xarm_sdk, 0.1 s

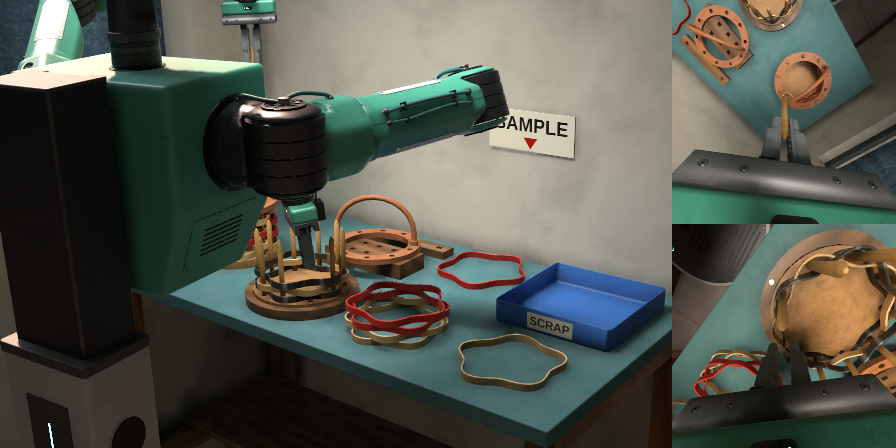R 436 3 107, 7 -8 -99, 67 74 -1, 14. L 654 289 443, 0 -1 -100, -55 83 -1, 9. Base. Camera -890 -1016 746, 77 55 -32, 57 -82 -4
right.set_servo_cartesian([435.9, 3.1, 106.9, -179.2, 6.1, 137.7])
right.set_gripper_position(108)
left.set_servo_cartesian([654.3, 289.1, 442.6, -179.7, -0.2, -146.4])
left.set_gripper_position(68)
base.move(0.0, 0.0, 0.0)

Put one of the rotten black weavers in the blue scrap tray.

right.set_servo_cartesian([435.3, 3.5, 80.3, -179.3, 6.1, 137.7])
left.set_servo_cartesian([654.4, 289.3, 442.6, -179.7, -0.2, -146.4])
left.set_gripper_position(3)
base.move(0.0, 0.1, 0.0)
